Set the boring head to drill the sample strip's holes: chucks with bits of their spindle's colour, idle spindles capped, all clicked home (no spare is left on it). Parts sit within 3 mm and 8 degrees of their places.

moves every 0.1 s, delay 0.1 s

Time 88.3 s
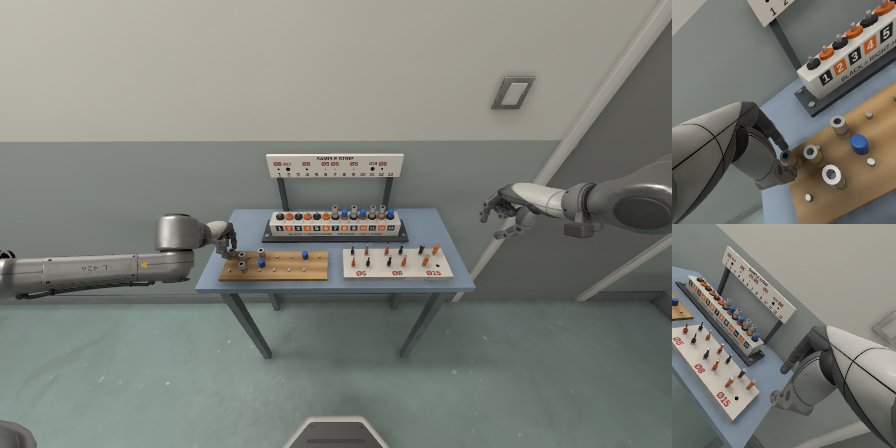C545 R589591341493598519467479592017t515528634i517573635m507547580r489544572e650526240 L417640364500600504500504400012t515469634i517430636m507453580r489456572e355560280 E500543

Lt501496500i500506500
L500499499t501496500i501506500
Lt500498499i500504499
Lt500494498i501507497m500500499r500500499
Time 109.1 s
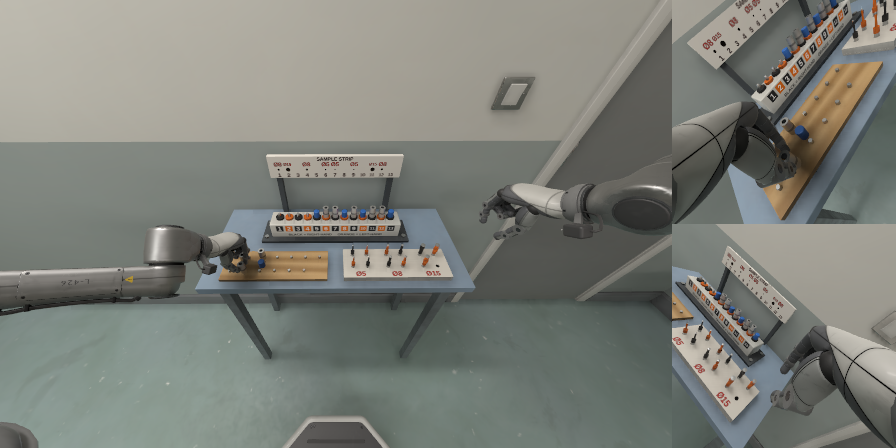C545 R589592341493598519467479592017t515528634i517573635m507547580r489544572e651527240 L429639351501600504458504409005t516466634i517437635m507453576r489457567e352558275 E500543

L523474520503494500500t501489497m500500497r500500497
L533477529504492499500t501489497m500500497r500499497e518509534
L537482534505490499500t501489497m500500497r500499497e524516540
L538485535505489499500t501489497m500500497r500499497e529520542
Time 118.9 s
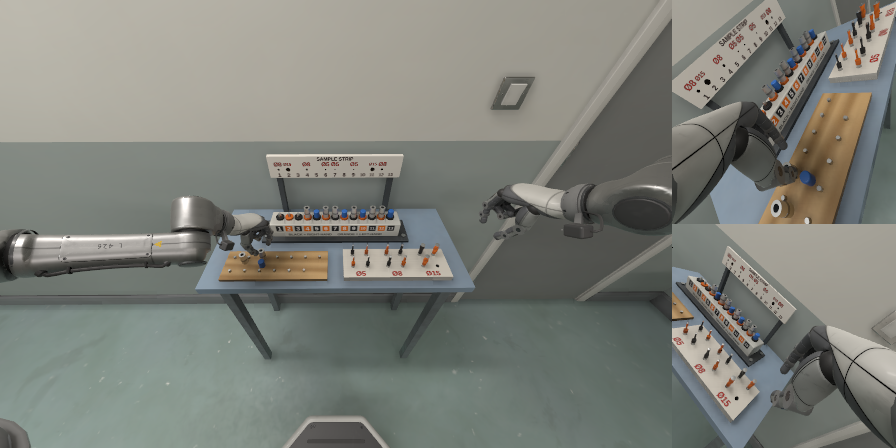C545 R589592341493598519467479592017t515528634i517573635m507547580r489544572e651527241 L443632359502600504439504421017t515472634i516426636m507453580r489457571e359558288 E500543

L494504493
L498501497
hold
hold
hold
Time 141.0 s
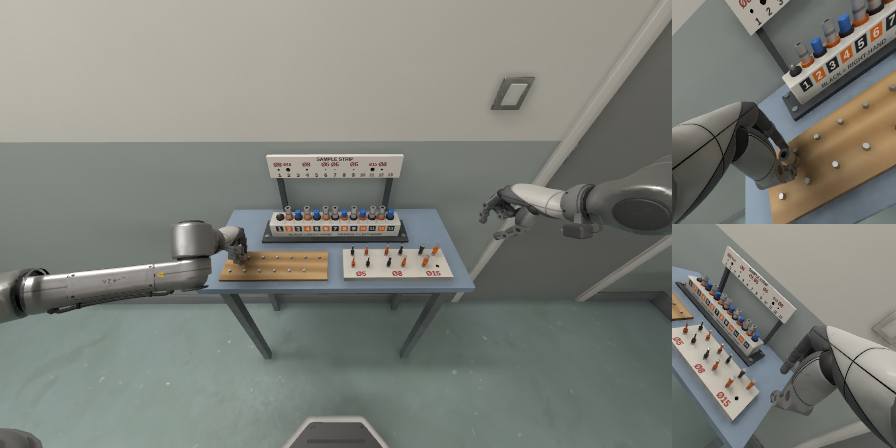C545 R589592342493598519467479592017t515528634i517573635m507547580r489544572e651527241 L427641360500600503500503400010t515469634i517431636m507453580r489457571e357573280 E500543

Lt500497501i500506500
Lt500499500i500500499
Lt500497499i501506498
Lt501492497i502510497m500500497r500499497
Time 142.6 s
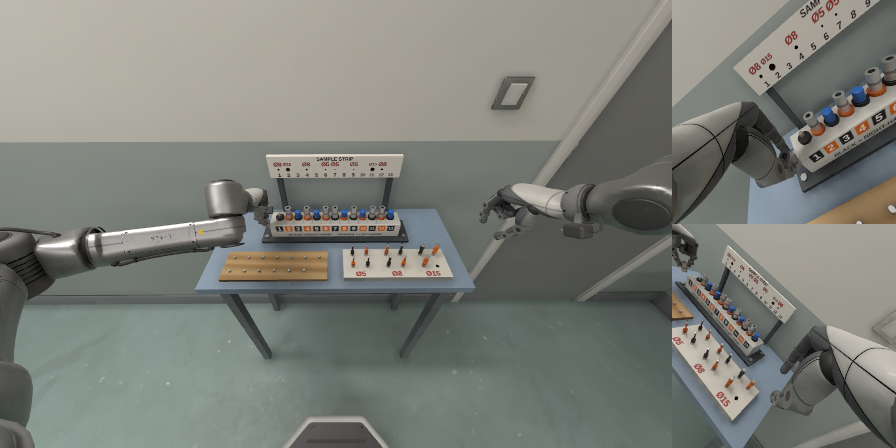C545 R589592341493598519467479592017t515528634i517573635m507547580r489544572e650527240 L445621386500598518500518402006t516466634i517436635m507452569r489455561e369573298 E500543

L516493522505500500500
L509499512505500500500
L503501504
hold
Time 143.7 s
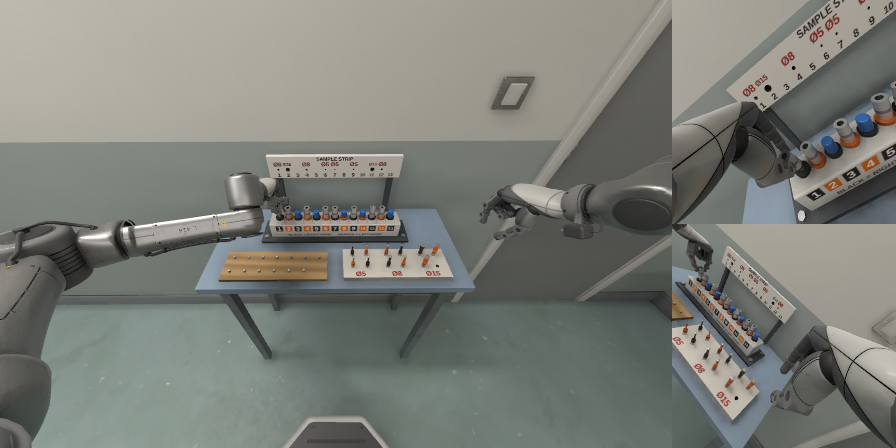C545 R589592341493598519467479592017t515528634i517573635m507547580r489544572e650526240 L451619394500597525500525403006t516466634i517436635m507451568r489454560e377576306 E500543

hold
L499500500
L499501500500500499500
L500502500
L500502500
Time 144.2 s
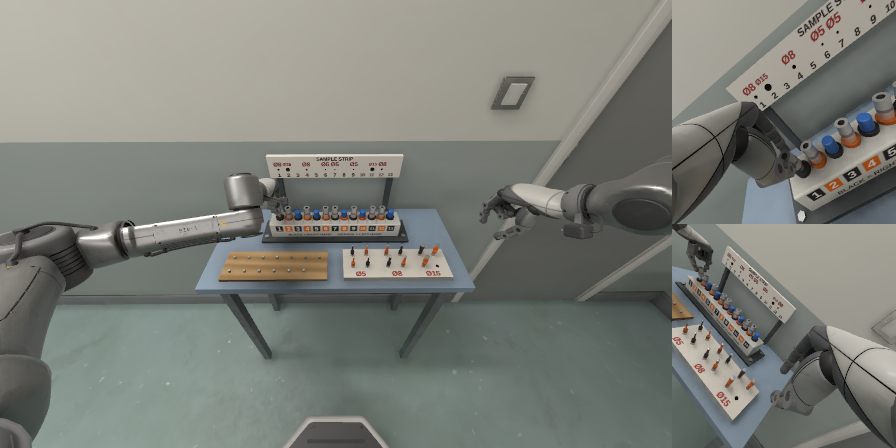C545 R589592341493598519467479592017t515528634i517573635m507547580r489544572e650526240 L451620395500597525500525403006t516466634i517436635m507451568r489454560e377576305 E500543

L499502501
L499501501499500500500
L499501503492500500500
L499501505486500500500e510481515
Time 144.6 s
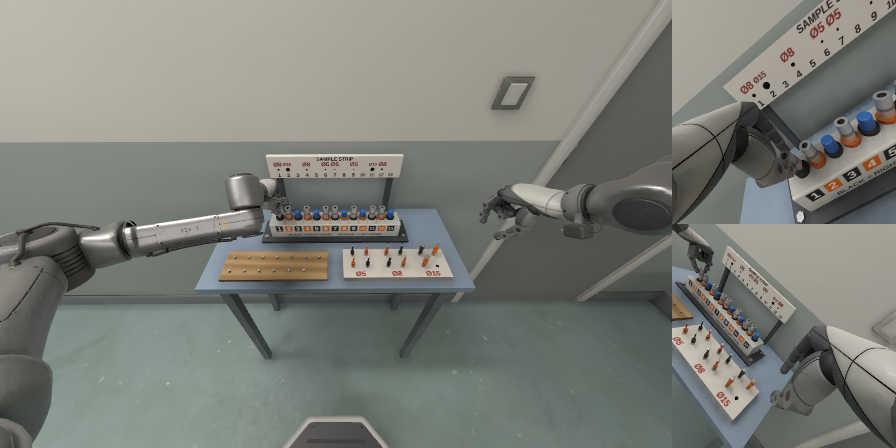C545 R589592341493598519467479592017t515528634i517573635m507547580r489544572e650526240 L451621395500597523500523403006t516466634i517436635m507451568r489454560e378577306 E500543

L500499504489500500500
hold
hold
hold
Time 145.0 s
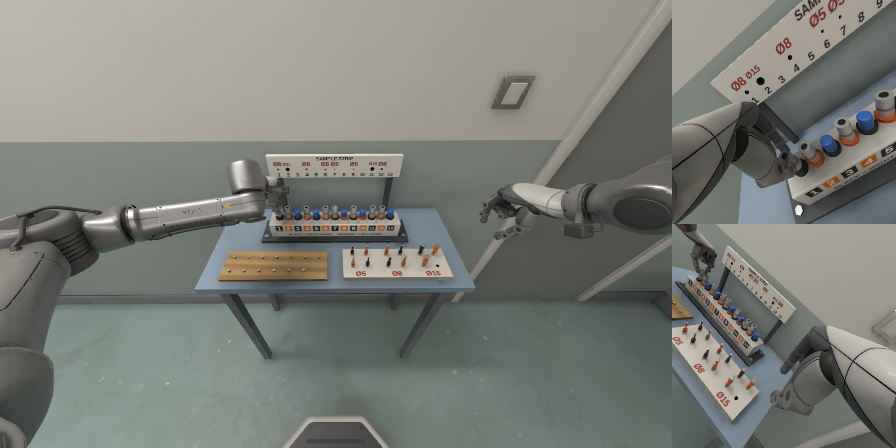C545 R589591341493598519467479592017t515528634i517573635m507547580r489544572e650526240 L451621396500599510500510401006t516466634i517436635m507451568r489454560e380571309 E500543

L499503500497500500500t502486496i502513496
L499508502493500500500t503479492i504520492
L500510502t503477492i504521492
L500508500498500500500t503477492i504522491
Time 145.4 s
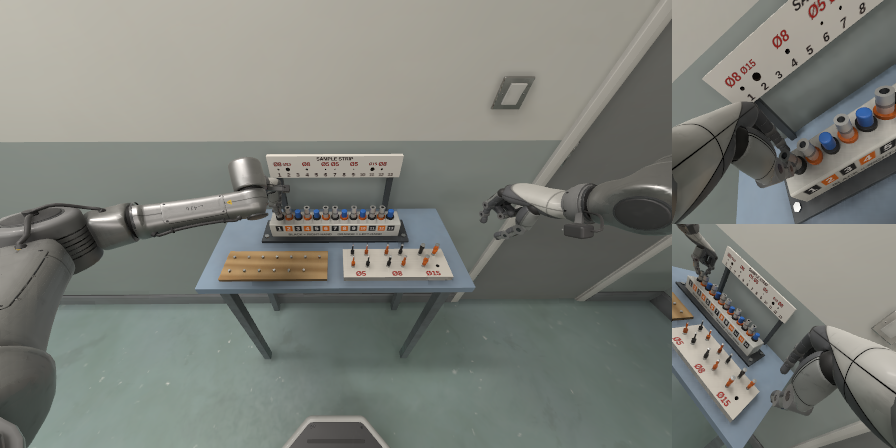C545 R589591341493598519467479592017t515528634i517573635m507547580r489544572e650526240 L451624397500600504500504400005t516465634i518437636m507451568r489454560e382571311 E500543

L499509499t503478492i502522491
L499510499t503478492
Lt503478493
hold
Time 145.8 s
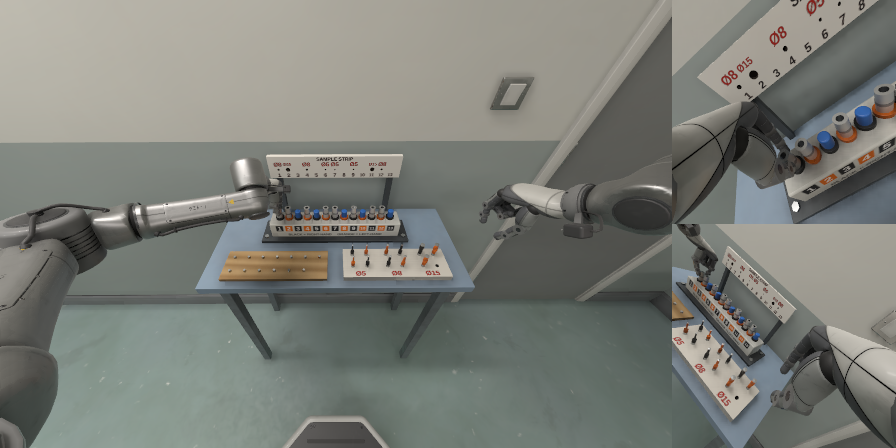C545 R589592342493598520467479592017t515528634i517573635m507547580r489544572e650527241 L451625398500600504500504400006t516466633i517437635m507451568r489454560e382572312 E500543

L498504499
L498500499
L499497499
L499495499
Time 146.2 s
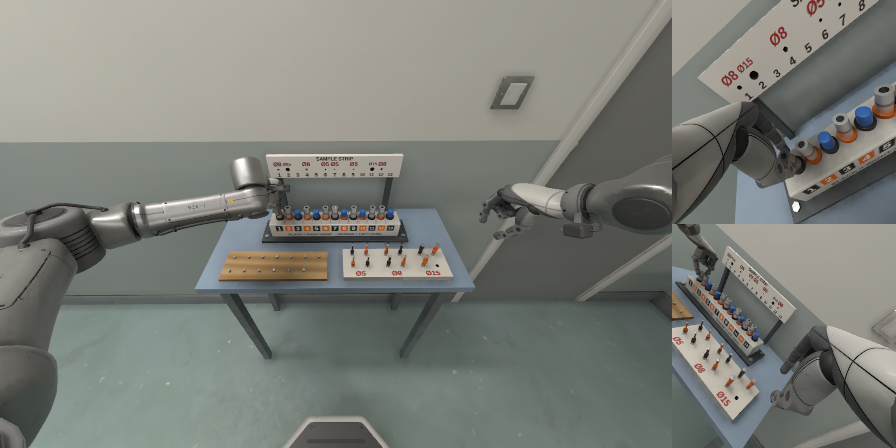C545 R589592342493598519467479592017t515528634i517573635m507547580r489544572e650527241 L451624397500600504500504400006t516467634i517438635m507451568r489454560e382571311 E500543

Lt504476492i504520492
Lt504475491
L499496498
hold
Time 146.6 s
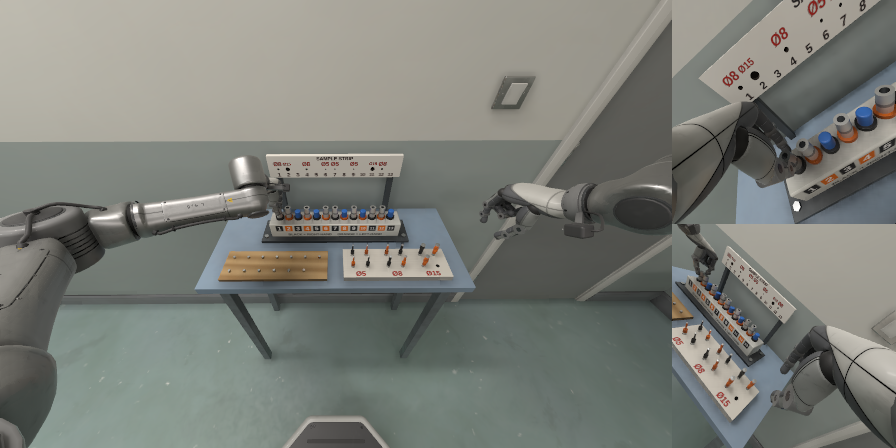C545 R589591341493598519467479592017t515528634i517573635m507547580r489544572e650526240 L451624397500600503500503400005t516466634i520437636m507451568r489454560e382571311 E500543

R499500498t500502500i499500500 Lt503482494i501516494
R493504499t501504500i500496500 Lt501494498i500506498
R486509502499500499500 L499496499t500501500i499500500
R474518506497501499500t500501500i500499500 L498491498i500500499
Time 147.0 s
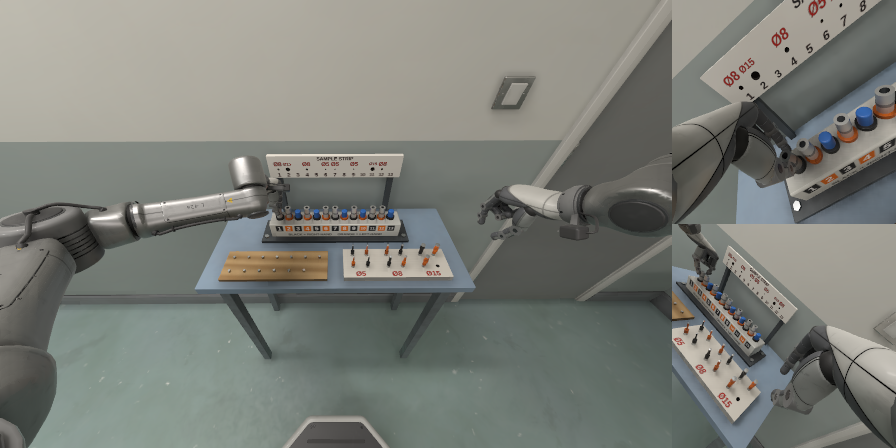C545 R587593341493598519467480592013t515530634i516572635m507547580r489544572e651528241 L451623397500600504500504400006t516466634i520436636m507451568r489454560e382571311 E500543

R464526509496502499500t500506499i500495499m500500499r500500499 L496485494t500501500i500500499
R457530511496502498500t500500501i500499500m500499500r500499500 L488481483501503500500t500501500i501500500
R454531511496502498500t500502499i500497499r500500499 L479478471502506499500t499503500i500499500e470482477
R452531510496502498500t500507498i501492498m500500498r500500498 L471479463503507499500t499506500i499493500m500501504r500501503
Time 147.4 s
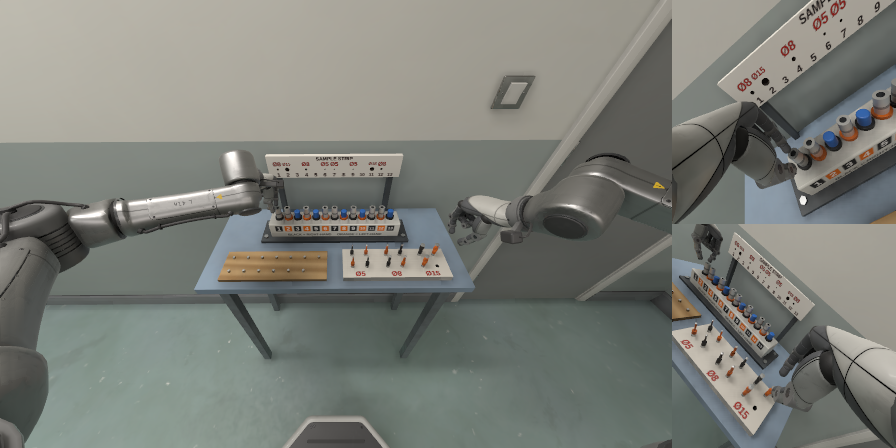C545 R572604346495599513469486594009t516533634i517569635m507547580r489543571e651554257 L447617392500600505498505400009t516468634i520435636m507451568r489454560e378568308 E500543

R453531509496502497500t500499500i500501501m500501500r500500501 L469480460503507499500t499506500i498492500m500501506r500502506
R454531510495502497500r500500501 L470482459503507499500t500503500i498494500m500500506r500503507
R456531511495502498500 L470481459502507499500i498497500m499500507r500501506
R460529510496502499500 L470482459502507500500m499500506r500500505
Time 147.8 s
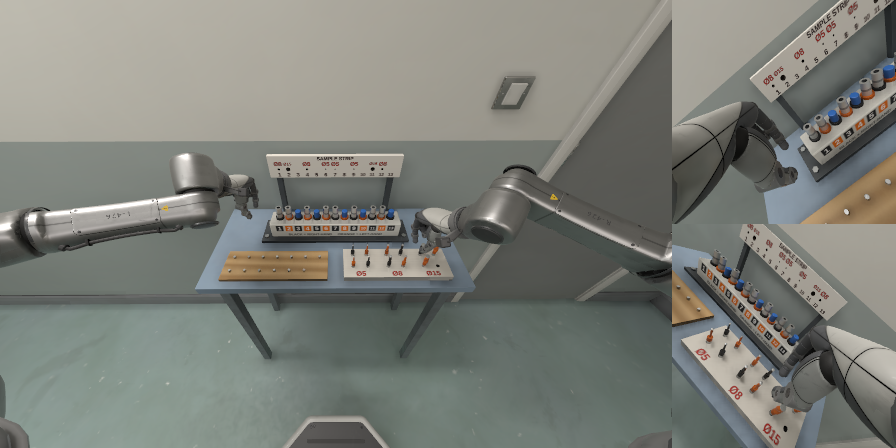C545 R554618351498600506471494596009t516533634i517569636m507547580r489543571e641574279 L436608377502599511488511401018t515473634i518426636m507452574r489457567e363560293 E500543

R467524507497502499500 L470482459502507500500m500501504
R477516504 L471481459503507499500m500500502r500500502
R486509502499501499500 L470481458503507499500
R494504500 L471481458502508499500m500500501
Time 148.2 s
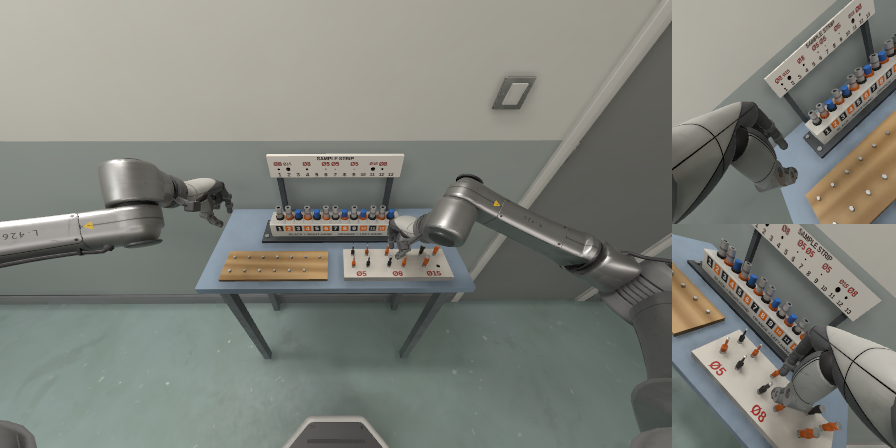C545 R542627353499600502473498596010t516532634i517569636m507547580r489543571e630585292 L424601360504599516478516404018t515473634i517425636m507453579r489456571e351548271 E500543

L472482460502507499500
L476484466502506499500
R501500500 L480487471502505500500
L486491480501504500500
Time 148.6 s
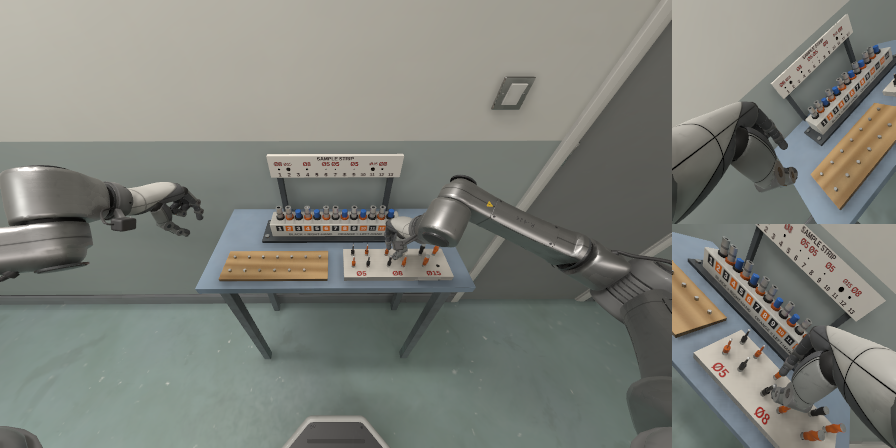C545 R541628354500600501474499597010t516532634i517569636m507547580r489543571e628586294 L413593346506598519469520407018t515473634i517425636m507453580r489456571e348530247 E500543

L491495487
L496498494
L499499497
hold
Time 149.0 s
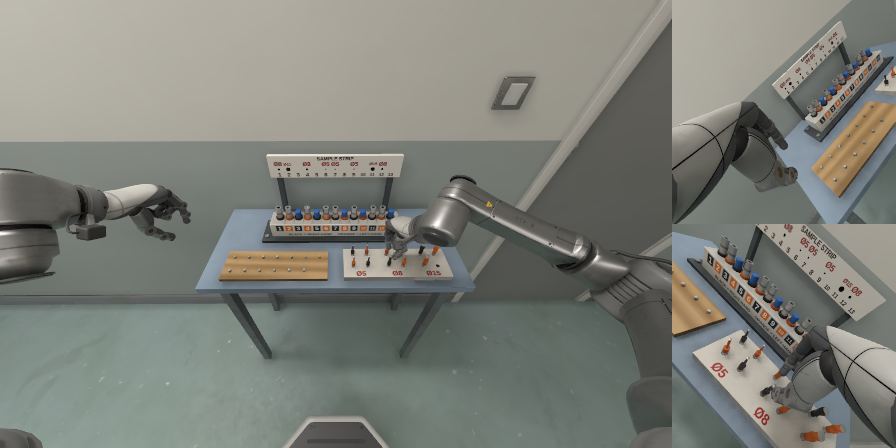C545 R541628354500600501474499597010t516532634i517569636m507547580r489543571e628586294 L409591342507598520467521408018t515473634i517425636m507453580r489456571e349522238 E500543

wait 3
R501499499 L501499498
L502499498
hold
hold
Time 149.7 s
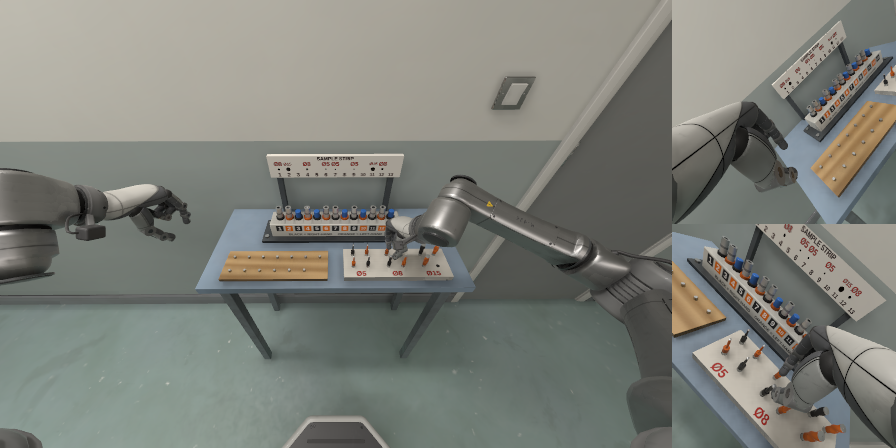C545 R541628354500600501474499597010t516532634i517569636m507547580r489543571e628586294 L410591341507598520467521408018t515473634i517425636m507453580r489456571e350521238 E500543

hold
R502508499
R503518499
R502526499
R501528499t501502500i500497500
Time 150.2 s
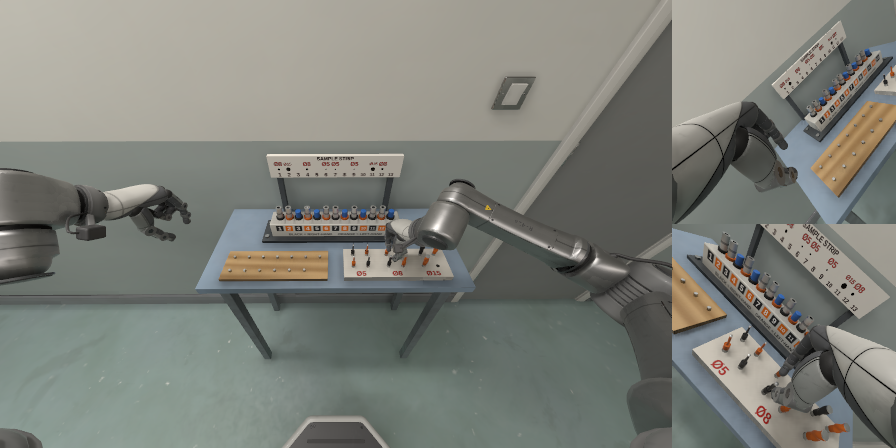C545 R541632354500600501474499597010t516532634i517569636m507547580r489543571e628587293 L410591341507598520467521408018t515473634i517425636m507453580r489456571e350521238 E500543

R501522499501500500500t501505500i500494500
R501514499i500494500
R501506499t501504500i501494499
Rt500504500
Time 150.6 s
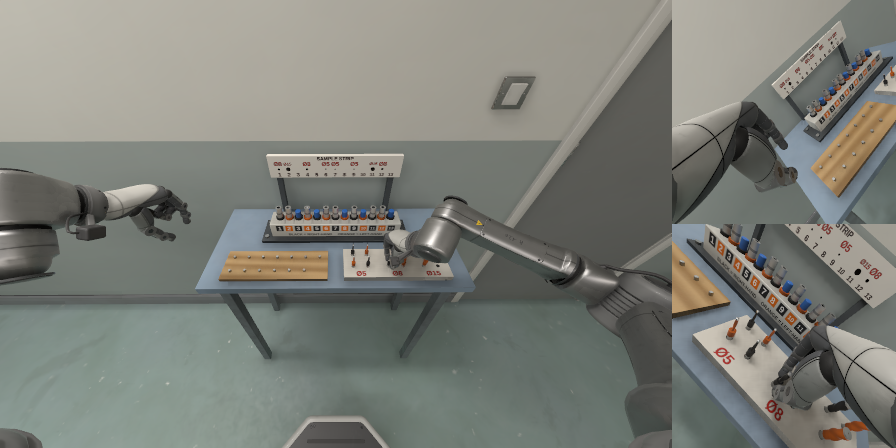C545 R541641354500600502474498597004t516536634i517564636m507547580r489543571e627592290 L410591341507598519467521408018t515473634i517425636m507453580r489456571e349521238 E500543

Rt500501499i500497499
Rt500505498i500494498m500500499r500500499
Rt501509497i502489497m500500496r500500497
R500497499t501511497i502489496
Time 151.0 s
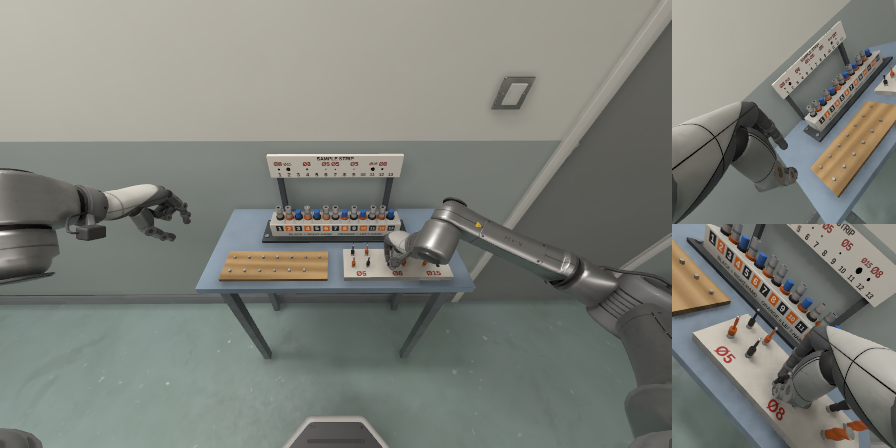C545 R541642354500600502474498597002t516537634i517562635m507548580r489543571e627592290 L410591341507598520467521408018t515473634i517425636m507453580r489456571e349521238 E500543

R500490499t501510497m500500497r500500497e499499501
R500481500t501510497m500500497r500500497
R494468502t501510497m500500497r500500497
R485459505501501500500t501510497m500500497r500501497 L500500499
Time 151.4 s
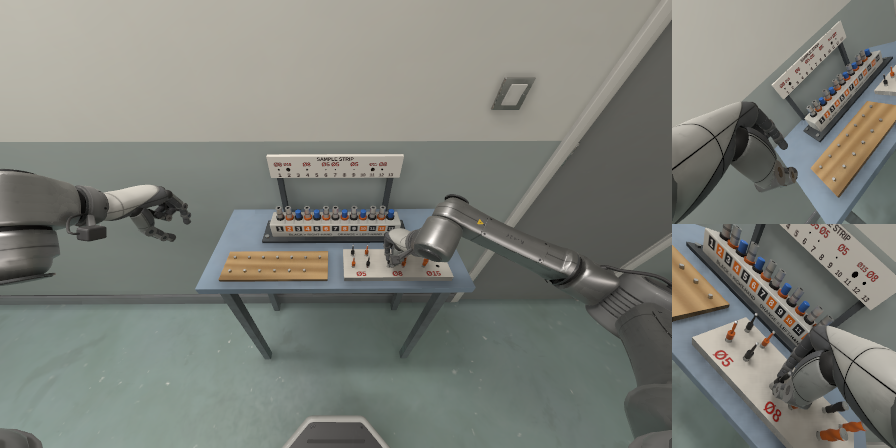C545 R541638354500600502474498597000t516538634i518561635m507548576r489544567e627591291 L410592341507598519467521408018t515473634i517425636m507453580r489456571e349522238 E500543

R470463512502502500500t501510497m500500497r500501497
R458475518504504501500
R450484521504504501500t501510497m500500497r500501497e453507537
R449488521505504500500e449508534
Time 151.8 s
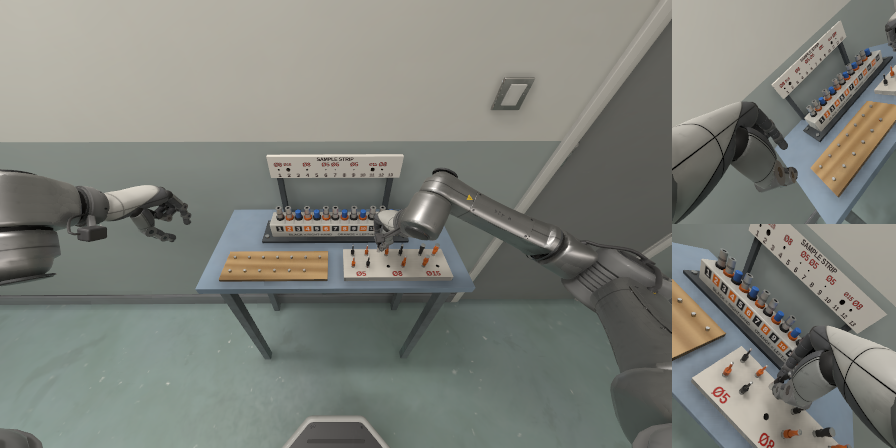C545 R530625360499600505477495597000t516538634i518561635m507548572r489545563e618588303 L409592342507598519467521408018t515473634i517425636m507453580r489456571e349522239 E500543

R449490520505504500500t501511497i501490497m500500497r500501498e447505531
R449490520505505501500e447501528
R449490521505505501500e447499525
R449490521505504501500e446498521
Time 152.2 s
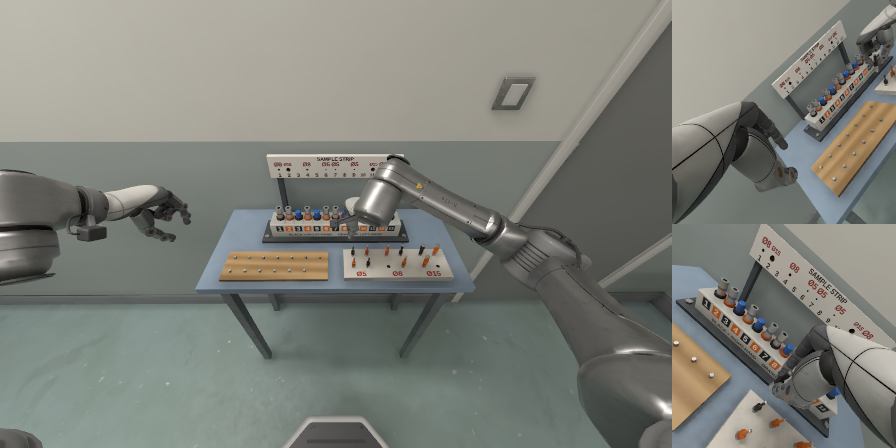C545 R508620369499599511483489598000t517538634i517561635m507548569r489546561e597589316 L409592341507598519467521408018t515473634i517425636m507453580r489456571e350522238 E500543

R449490521506504501500e448487521
R449491521506504501500e450470523
R449490521506504501500e450459522
R449490521505504501500e448455518
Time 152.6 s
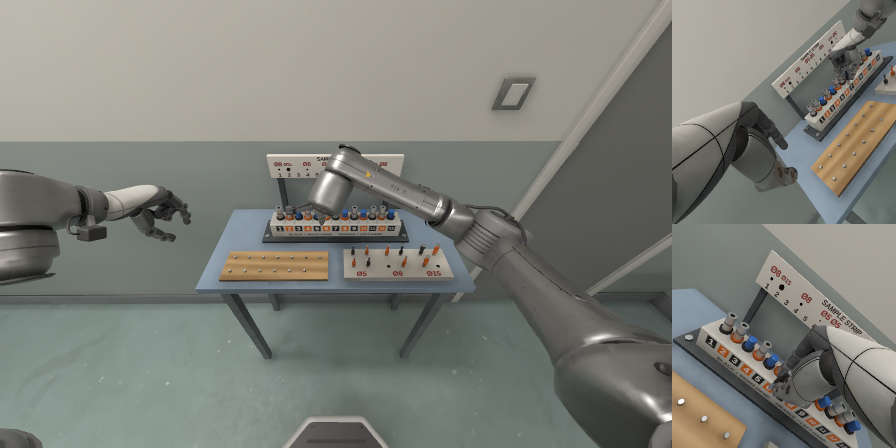C545 R489617378499599516489484598000t517538634i517561635m507548568r489546561e575583326 L410592341507598519467521408018t515473634i517425636m507453580r489456571e350522238 E500543

R449490521505504501500e444454513
R451490521505504501500e443457507
R455491519505504501500e443463501
R462494516504503501500e451473496
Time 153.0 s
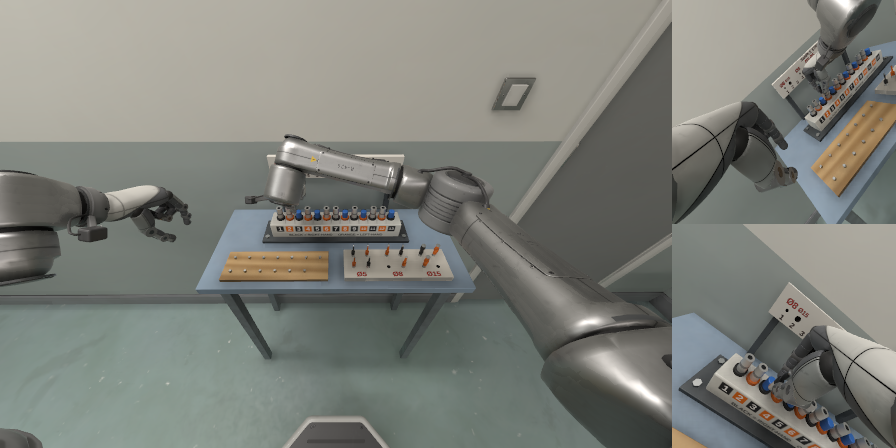C545 R465613388500597523496477597000t517538634i517561635m507548568r489546561e552564331 L410592341507598519467521408018t515473634i517425636m507453580r489456571e350522238 E500543

R475498511503502501500t501510497m500501499r500501499e463482495
R487501506503501502500e479491496
R496502502e490499498
hold
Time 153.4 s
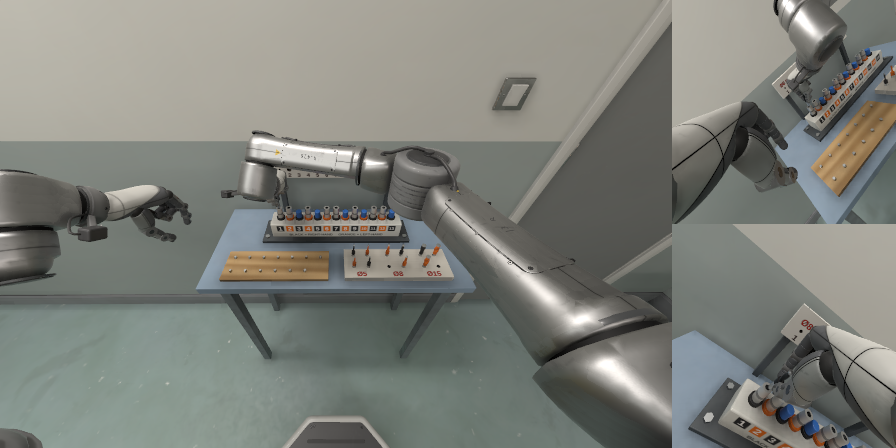C545 R453613394500596527499473596001t517538634i517561635m507549568r489547560e537555330 L410592341507598519467521408018t515473634i517425636m507453580r489456571e350522238 E500543

hold
R501498499
hold
hold
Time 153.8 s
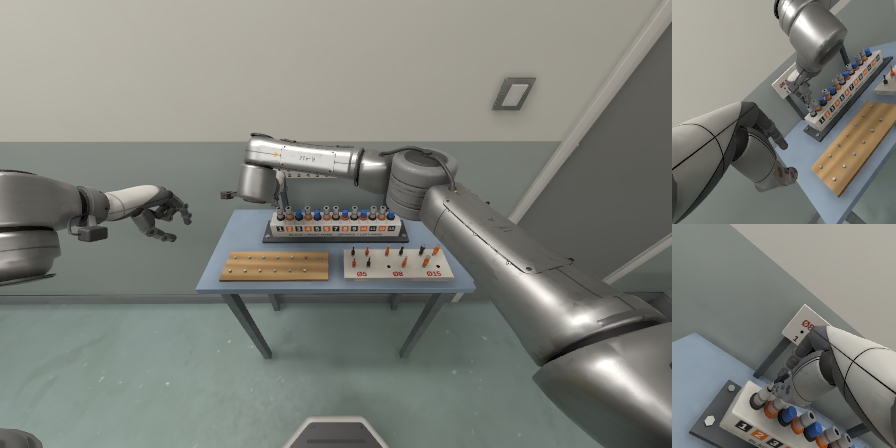C545 R452613394500596528499472596001t517538634i517561635m507549568r489547560e536555330 L410592341507598520467521408018t515473634i517425636m507453580r489456571e350522238 E500543

R502500500500500501500
R503502501e500498500
R503503500500500501500e498497500
R502502499e495496499
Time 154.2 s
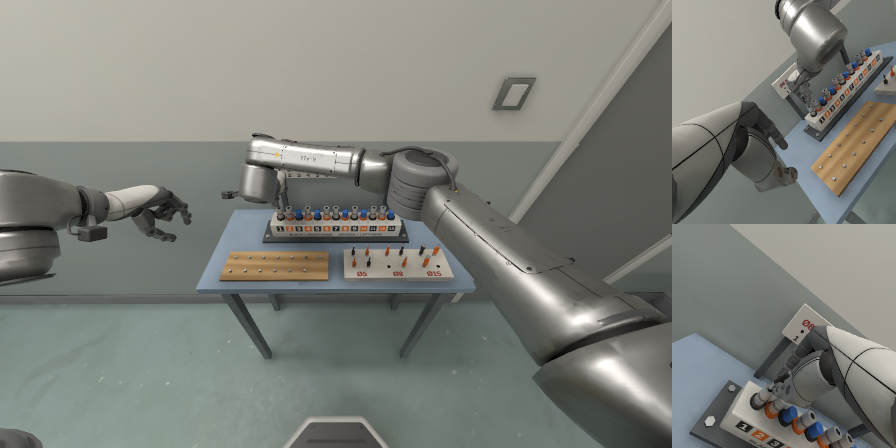C545 R453613394499596528500472596001t517538634i517561635m507549568r489547560e537555330 L410592341507598519467521408018t515473634i517425636m507453580r489456571e350522238 E500543

R501501497
R501501497498500500500
R501502501492500500500
R501499506487500500500
